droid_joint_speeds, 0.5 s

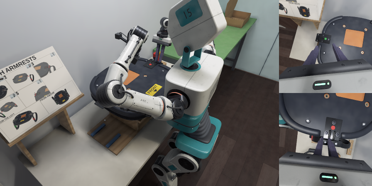R joints 120 70 -100 114 117 -90 -40, 386 -264 314, 2 27 -96, 100 -7 0, 20. L joints 143 45 -90 118 114 -104 88, 368 196 473, 43 12 -89, 26 -97 0, 61. Torso joints 330. Base. Camera -170 805 1057, 42 -62 -66, -84 -54 -3

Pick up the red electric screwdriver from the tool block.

[0.04, -0.03, 0.04, -0.04, 0.05, -0.07, 0.01, 0.85, 0.00, 0.00, 0.00, 0.00, 0.00, 0.00, 0.00, 0.52, 0.000, 0.000, 0.000, 0.000]
